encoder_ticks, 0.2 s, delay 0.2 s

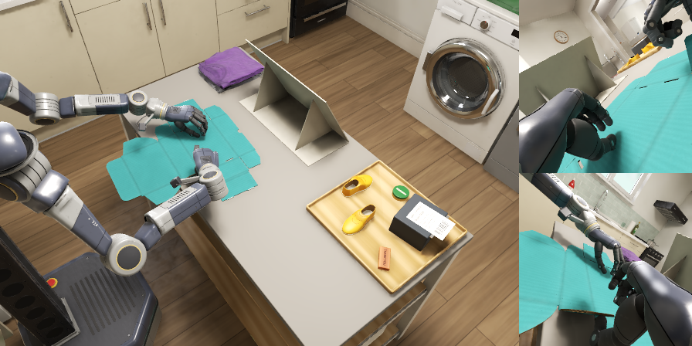R joints 50 40 -67 67 99 -63 -72, 529 -121 48, 7 46 -89, 42 80 44, 28, tips 17 18 106, 16 78 108, 6 44 74, -10 40 66, -21 39 59. L joints 30 34 -60 59 103 -26 -80, 626 37 23, 41 -41 -81, -57 58 -58, 13, tips 15 -34 124, 21 -62 125, 4 -61 125, -12 -62 122, -28 -64 109. Torso joints 601. Base. Camera 141 -994 1111, 38 53 -76, 81 -59 0
2617,2504,1281,2806,3175,1331,1226,28,17,18,106,16,78,108,6,44,74,-10,40,66,-21,39,59,2392,2435,1360,2714,3225,1753,1135,13,15,-34,124,21,-62,125,4,-61,125,-12,-62,122,-28,-64,109,601,0,0,2048

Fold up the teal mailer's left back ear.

2558,2523,1257,2851,3102,1397,1335,29,16,16,106,16,78,108,6,44,74,-10,40,66,-21,39,59,2378,2427,1373,2690,3240,1749,1103,45,14,-2,126,21,-62,125,4,-61,125,-12,-62,122,-27,-64,109,601,0,0,2048
